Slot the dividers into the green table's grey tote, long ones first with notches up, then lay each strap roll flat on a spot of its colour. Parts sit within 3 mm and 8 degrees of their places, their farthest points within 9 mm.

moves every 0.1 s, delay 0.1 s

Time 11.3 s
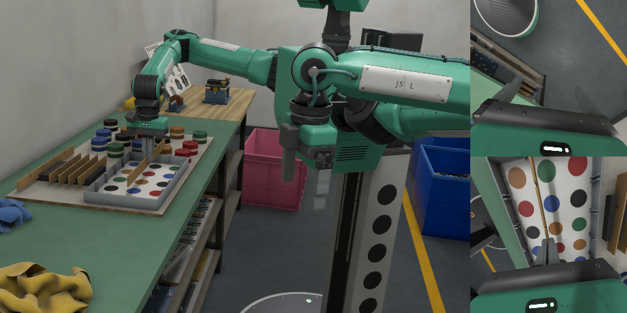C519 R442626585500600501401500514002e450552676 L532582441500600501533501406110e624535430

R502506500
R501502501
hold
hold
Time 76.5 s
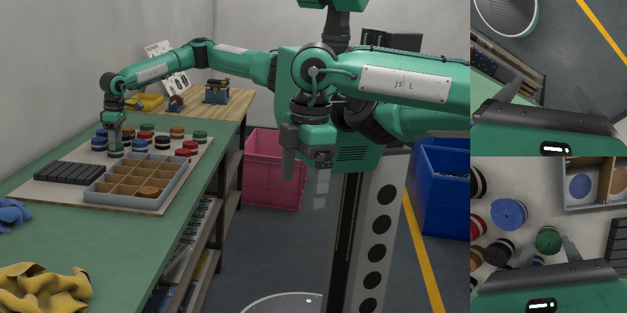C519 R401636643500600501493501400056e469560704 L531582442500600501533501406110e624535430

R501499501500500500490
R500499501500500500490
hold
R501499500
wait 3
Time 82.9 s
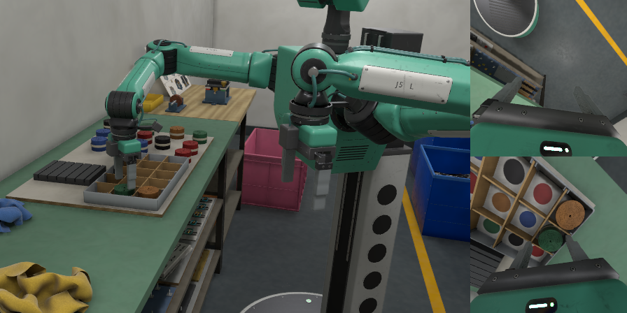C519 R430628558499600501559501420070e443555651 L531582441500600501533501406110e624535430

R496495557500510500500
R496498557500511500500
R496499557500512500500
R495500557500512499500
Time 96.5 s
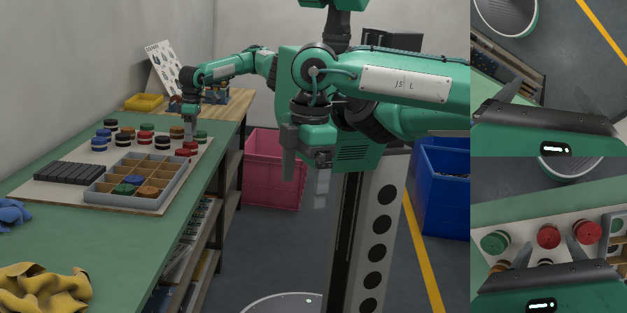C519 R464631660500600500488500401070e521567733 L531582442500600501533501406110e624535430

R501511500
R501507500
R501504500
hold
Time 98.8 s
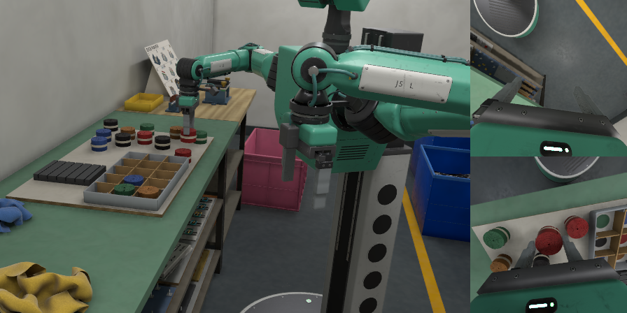C519 R460621652500600501485501401056e506564729 L532582442500600501533501406110e624535430

R476496451500511500500
R477498451499512501500e442484467
R477499452499513501500e447482465
R476499452499513501500e449486460
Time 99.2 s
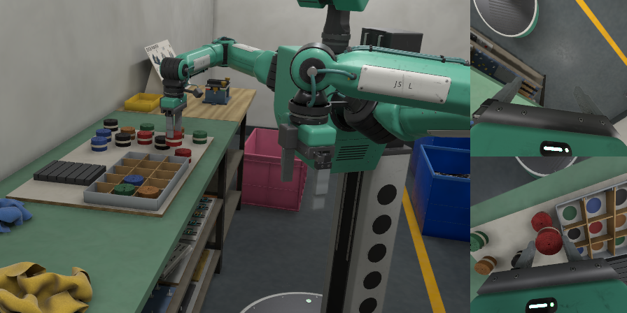C519 R450619631500600501469501405056e481557715 L531582442500600501533501406110e624535430

R475499452500512501500e452489457
R476499451499512501500
R476499452499512501500
R476499452499513500500
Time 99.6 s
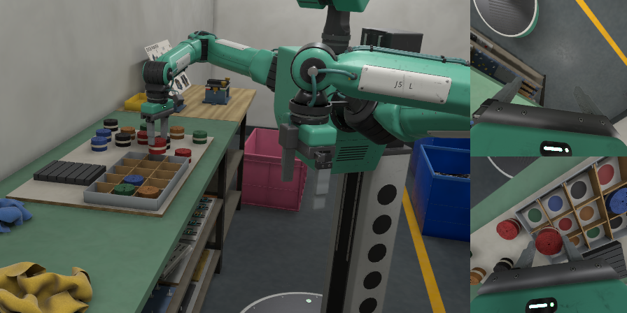C519 R440619610500600501451501413056e463553696 L531582442500600501533501406110e624536430

R476499453500513500500
R476498452500512501500
R476498452499512501500e475495452
R476499452499512501500e478495450
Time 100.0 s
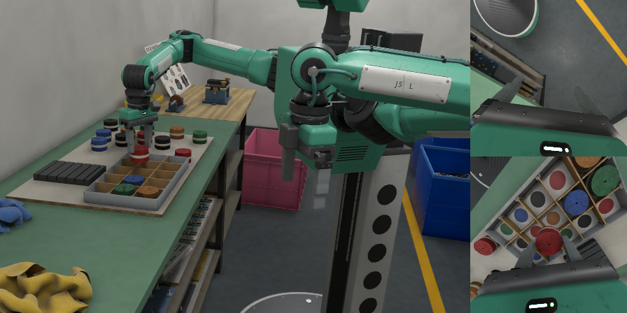C519 R429619588500600501436501423056e450551675 L531582441500600501533501406110e624535430

R476499453499512501500
R476499453500511501500
R476499455500510501500
R480502461499507501500
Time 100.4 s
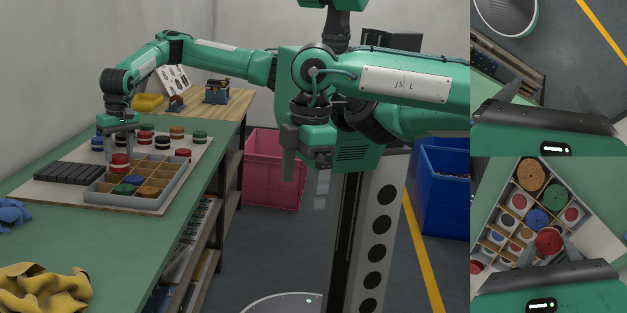C519 R419619567500600501424501435056e443551654 L531582441500600501533501406110e624535430

R484504469499504501500
R489505482
R495506492
R499504498
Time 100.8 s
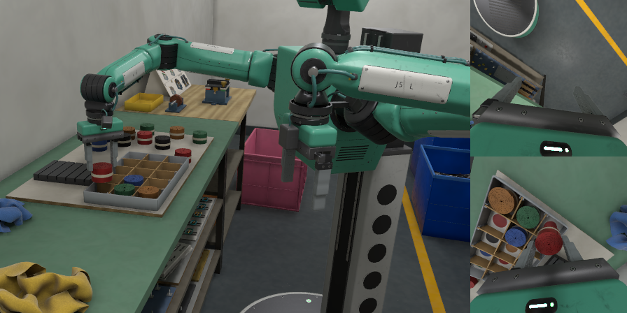C519 R413622555499600501420500440056e442553643 L531582441500600501533501406110e624535430

hold
hold
R500499502
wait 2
R500499503
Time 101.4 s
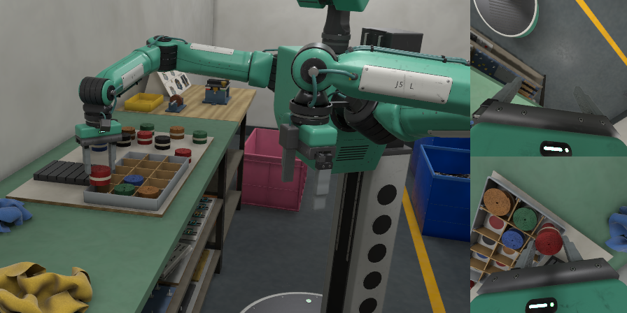C519 R413623555499600500420499440056e442553643 L532582441500600501533501406110e624535430

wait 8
R501499501
hold
hold
R502502500
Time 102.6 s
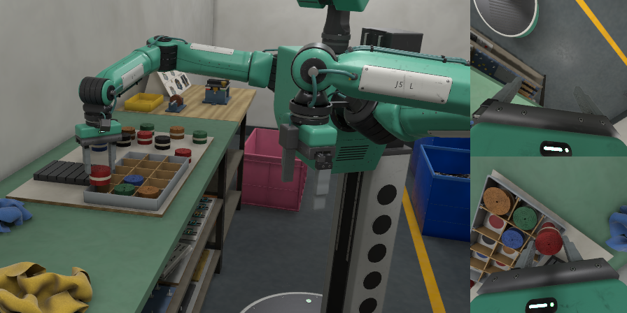C519 R413623555499600500420499440056e442553643 L531582441500600501533501406110e624535430

R503507499
R502513500500500499500
R501517501
R501518501
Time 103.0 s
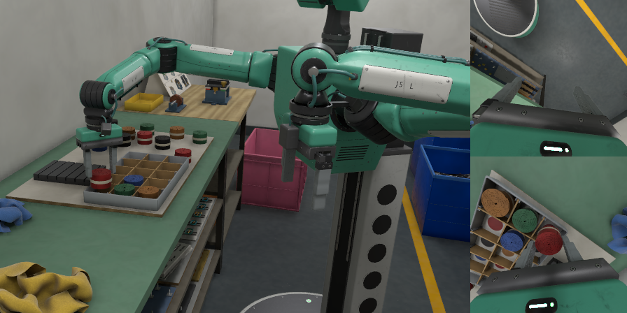C519 R413627555500600500420500440056e441556642 L532582441500600501533501406110e624535430

R501515501
R501511501
R501508501
R500504501
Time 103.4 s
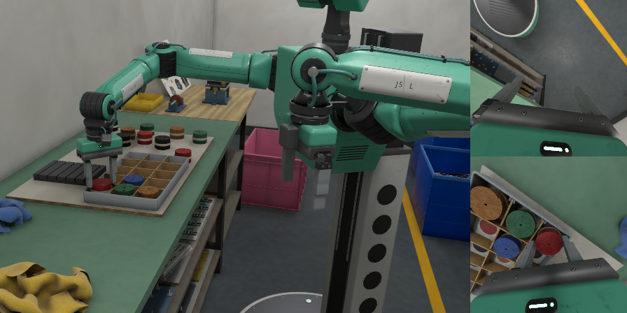C519 R414633555500600500420500439056e441559642 L531582441500600501533501406110e624535430

R500502501
hold
R501500501500500500514
hold
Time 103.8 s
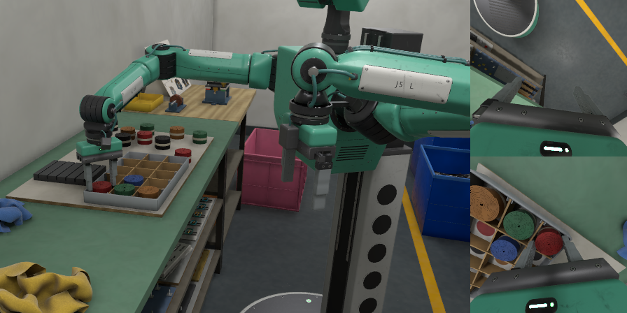C519 R414634555500600500420500439056e441560642 L532582441500600501533501406110e624535430

hold
hold
hold
hold
R501492502
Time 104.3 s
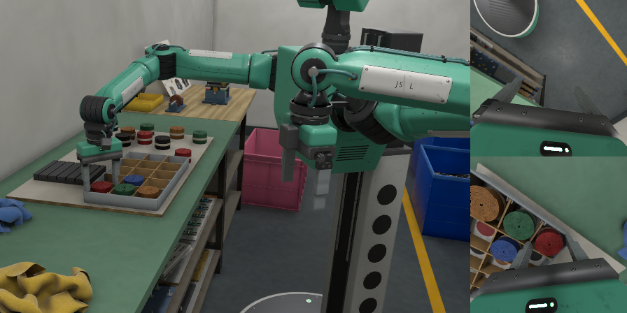C519 R414635555500600501420500439070e441560642 L532582441500600501533501406110e624535430

R502485504
R508480514e502486513
R516480527
R522485538
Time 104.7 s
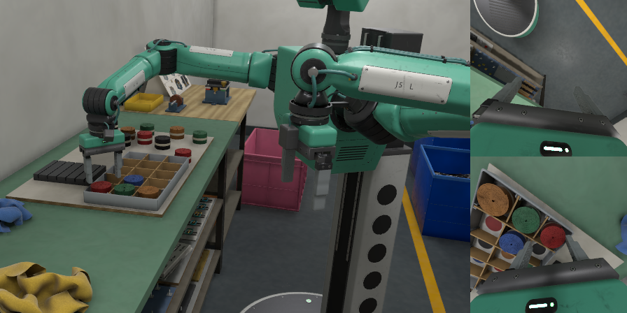C519 R417628560500600500420500440070e442555649 L531582441500600501533501406110e624535430

R525493545500501500500
R526499546
R527500546
R527500547
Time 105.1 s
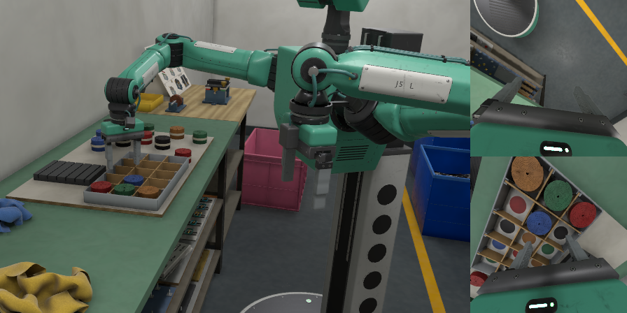C519 R427626579499600500420500440070e447553669 L531582441500600501533501406110e624535430

R527500547500501500500
R527500547e523500544
R527499547e526500543
R527499547500501499500e530502545
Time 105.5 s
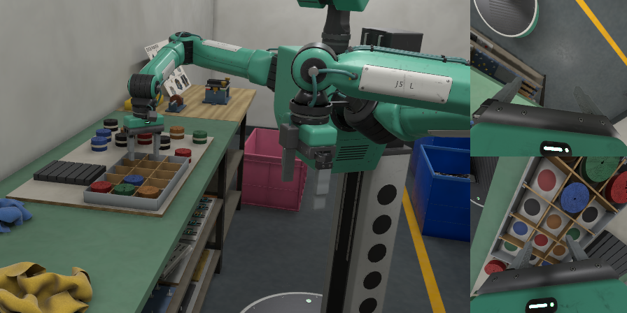C519 R438626599499600500419499441070e457553689 L531582441500600501533501406110e624535430

R527500547
R527500546500501500500
R527500546
R527500546501501500500
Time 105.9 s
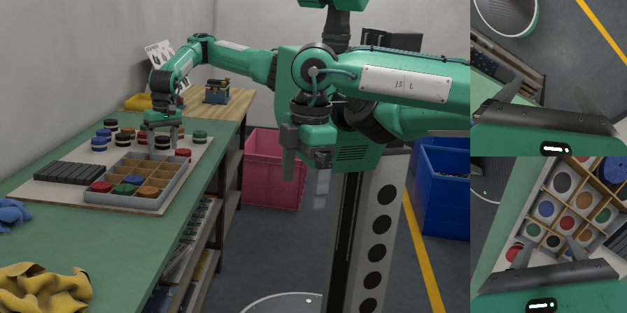C519 R449626619499600499418499442070e473557708 L531582442500600501533501406110e624535430

R526500544
R522502538
R518503531
R512504520
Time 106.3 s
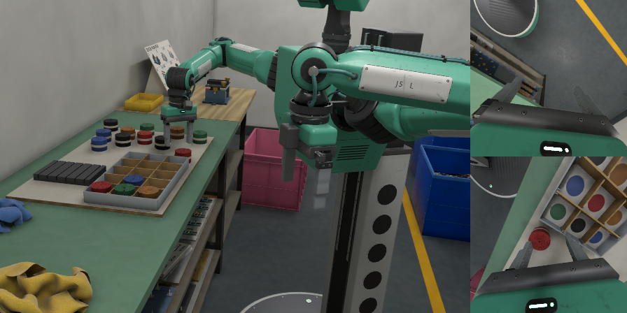C519 R458627635499600500418499443070e491561722 L532582442500600501533501406110e624535430

R507504511
R503503505
hold
hold
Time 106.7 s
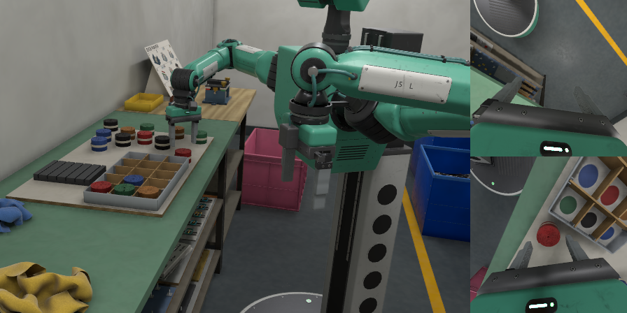C519 R460628638499600500418500443070e495562724 L531582442500600501533501406110e624535430

hold
hold
hold
R500500499
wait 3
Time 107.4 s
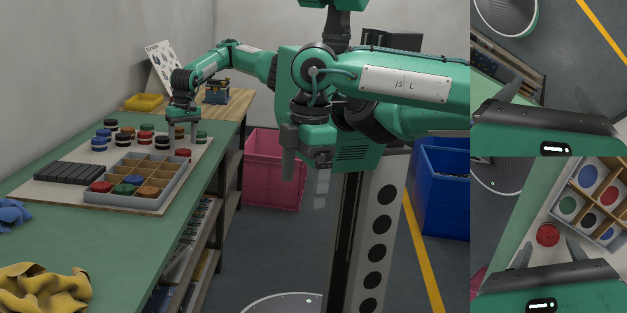C519 R460628638499600500418500443070e494562723 L531582442500600501533501406110e624535430

R501503500
R502508500
R501512500500501499500
R501513500
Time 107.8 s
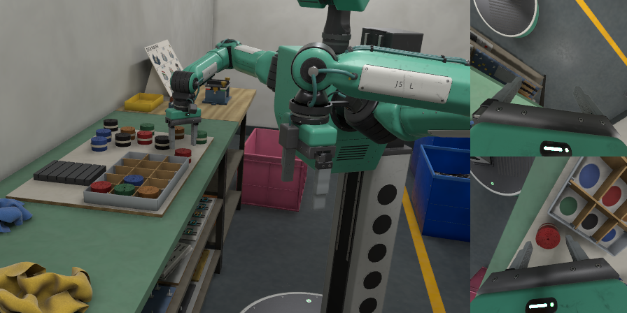C519 R460631637500600500418500443070e494562723 L532582442500600501533501406110e624535430

R501510500
R501507500
R501504501
hold
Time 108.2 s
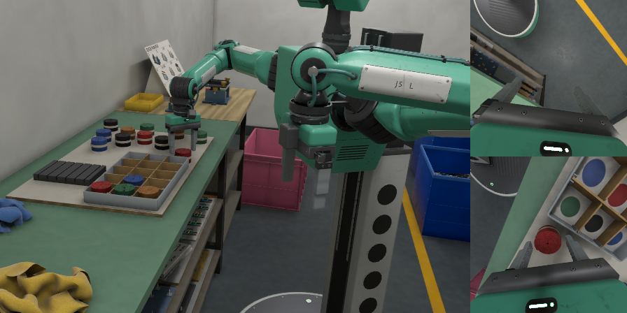C519 R460635637500600500418500443070e493563723 L531582442500600501533501406110e624535430

R501500500
R501500500500500500460
R501500500500500500460
R500499500500500500460
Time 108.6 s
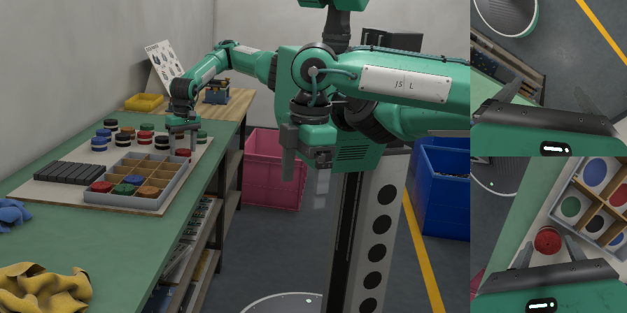C519 R460635637500600500418501443056e493563722 L531582442500600501533501406110e624535430

R500499500499500501490
R501499501499500501490
R501499501500500500490
hold
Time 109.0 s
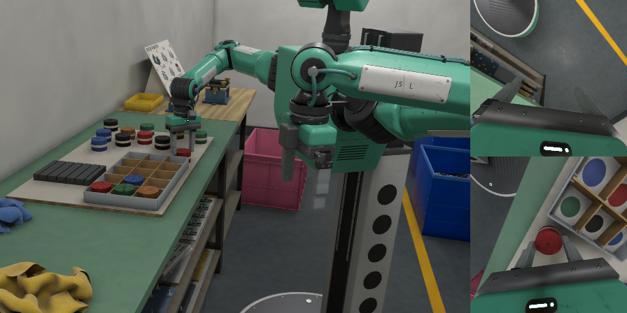C519 R460635637500600500418500443056e493563723 L532582442500600501533501406110e624535430

hold
hold
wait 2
R501492500
R501483499
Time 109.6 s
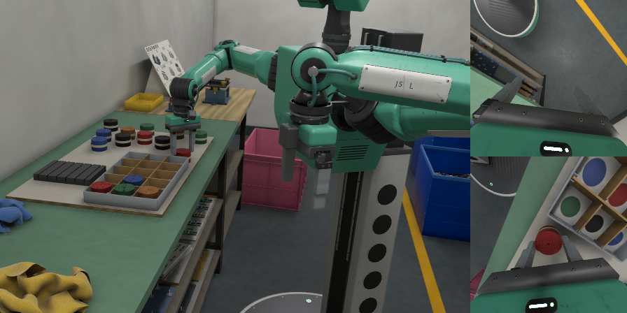C519 R460635637500600500418500443056e493563723 L531582442500600501533501406110e624535430

R500470495
R499462487
R496468470500499500500e468485480
R493482455e451481467
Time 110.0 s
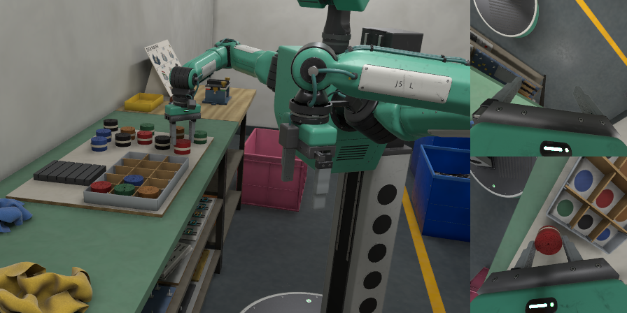C519 R459622633500600500418500443056e487559719 L532582442500600501533501406110e624535430

R491492447500499500500e446481459
R492497445500499500500e447484452
R492499446e452488450
R492499446499498500500e458489450
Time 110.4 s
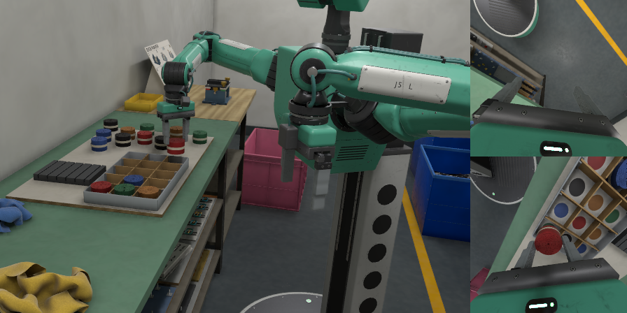C519 R456619611500600501419501442056e465552699 L531582441501600501533501406110e624535430

R492499446
R492499446499499501500
R492499447500499501500
R492499449
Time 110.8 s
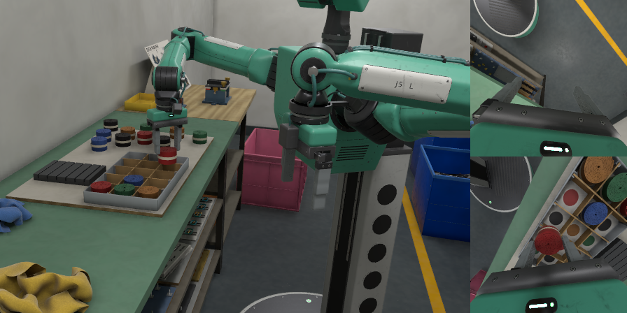C519 R452620587500600500420500440056e451549676 L531582441500600501533501406110e624535430

R493501455499499500500
R494503463e487501461
R496505478e493499475
R498506489e496502487
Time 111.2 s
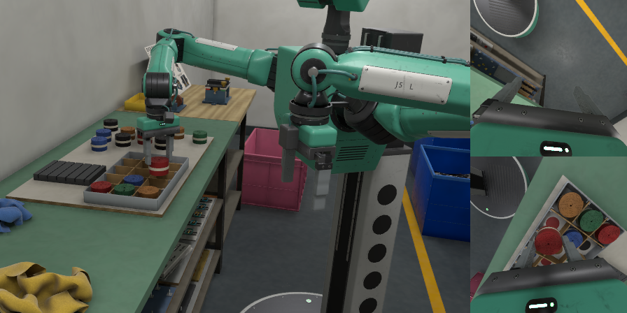C519 R450621569500600501420500439056e445549660 L531582441500600501533501406110e624535430

R500504497
hold
hold
hold
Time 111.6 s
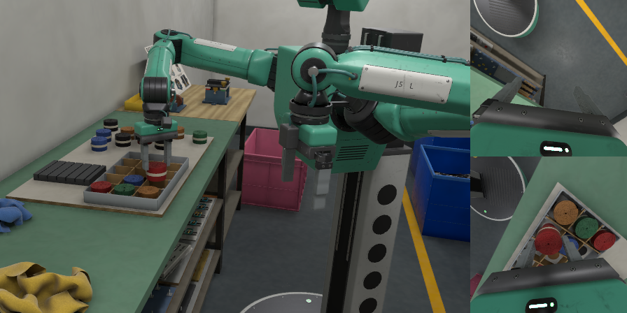C519 R449622567500600500420500439056e445550659 L532582441500600501533501406110e624535430

hold
hold
hold
R500499502
hold
hold
R501499501
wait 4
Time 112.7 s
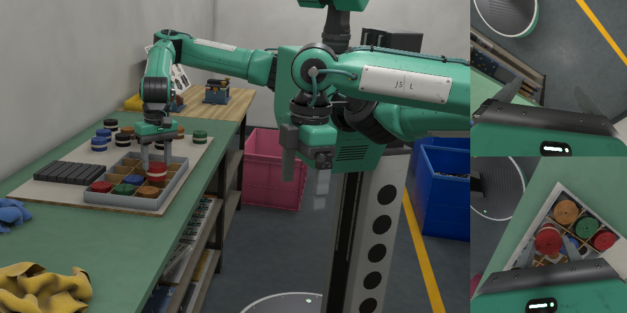C519 R449622567500600500420500439056e445550659 L531582441500600501533501406110e624535430

hold
R501503501
R501508501
R501514501
R501517501
R500518501
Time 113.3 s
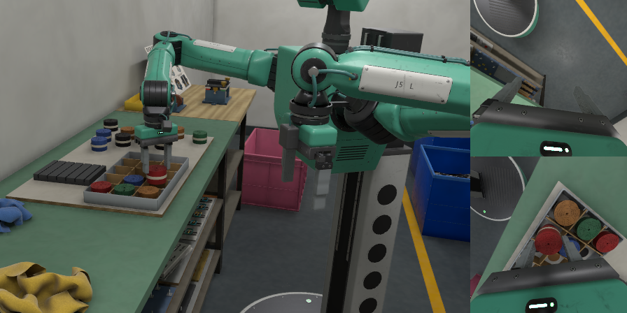C519 R449627567500600500420500439056e444553658 L532582441500600501533501406110e624535430

R500516502
R501512502
R501507501
R501505501
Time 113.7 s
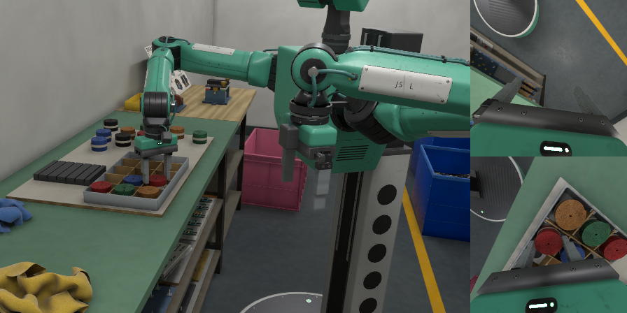C519 R449633567500600500420500439056e444556658 L531582441500600501533501406110e624535430

hold
R500501501
R500500501500500501514
hold
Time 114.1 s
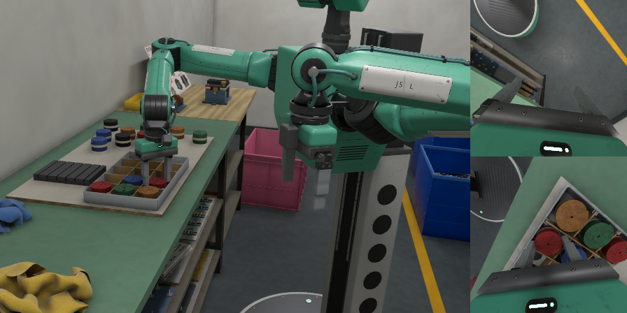C519 R449634567500600500420500439056e444556657 L532582441500600501533501406110e624535430

hold
hold
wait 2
R501492501
R501484504
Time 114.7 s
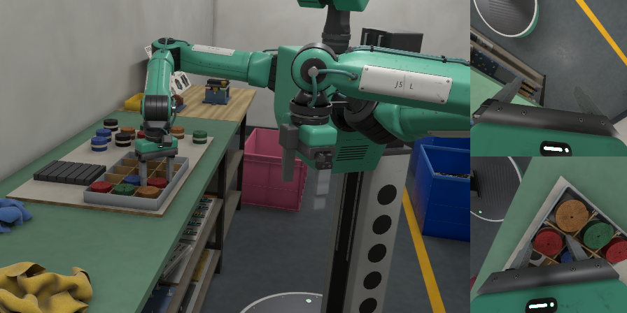C519 R449634567499600500420499439070e444556658 L532582441500600501533501406110e624535430

R499480520
R497480537e513488538
R495487550e518493547
R495494555500499499500e522500551
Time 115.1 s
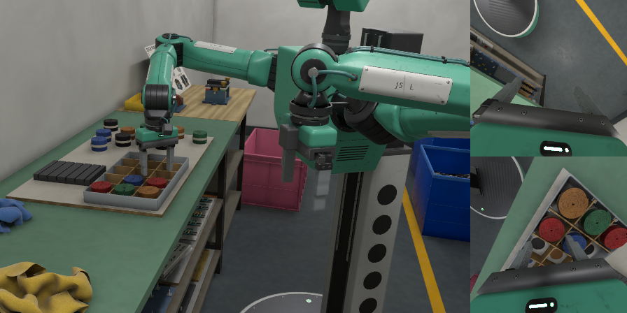C519 R448627577499600500420499439070e449552672 L531582441500600501533501406110e624536430

R495499557e526504552
R495500558e531504553
R495500557e533504549
R495499557
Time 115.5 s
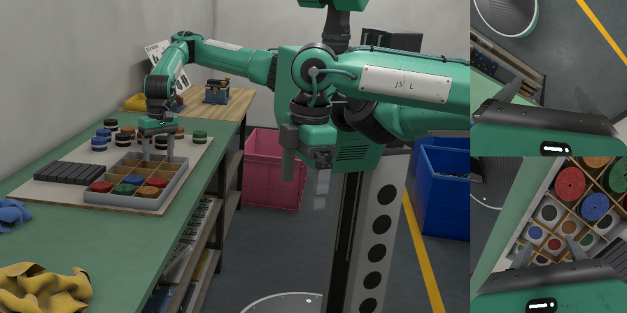C519 R445626601500600500421500439070e461554695 L531582442500600501533501406110e624536430

R496500558
R496500558
R495499557
R495499556
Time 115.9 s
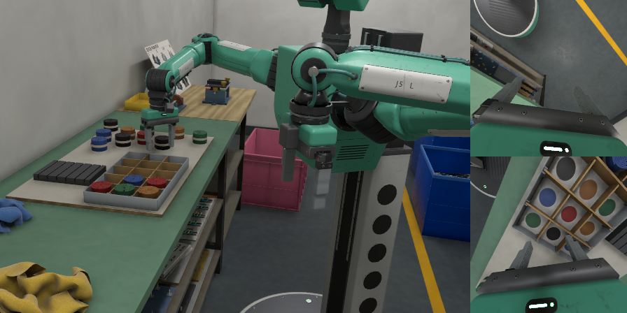C519 R443626626500600500421500439070e479558713 L531582442500600501533501406110e624535430

R495500556
R495500557
R495499556
R495500555
